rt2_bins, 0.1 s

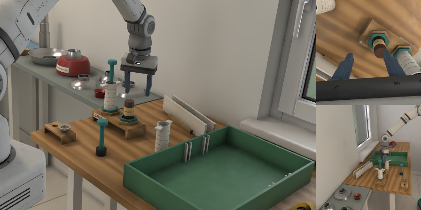R 712 7 167, 11 4 -99, -32 95 0, 58. Camera -458 -668 639, 83 42 -36, 48 -87 9

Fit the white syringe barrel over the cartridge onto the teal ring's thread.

0 121 109 129 127 132 113 120
